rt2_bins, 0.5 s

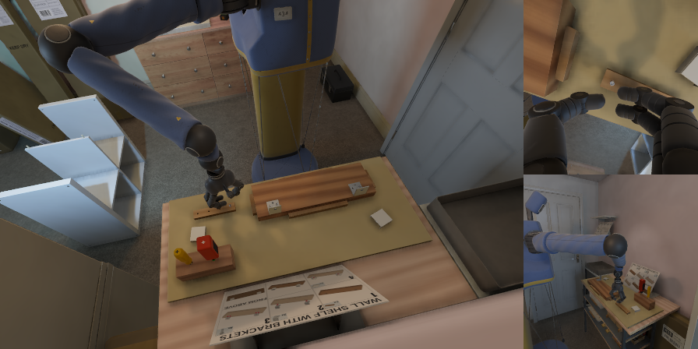R 617 -423 62, 0 0 -100, 31 -95 0, 17, tips 0 -20 158, 15 19 160, -15 19 160. Camera 1126 -333 914, -57 7 -82, 23 97 -7

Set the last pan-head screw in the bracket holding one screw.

0 130 127 123 129 129 128 228 128 128 128 128 128 128 128 128 128
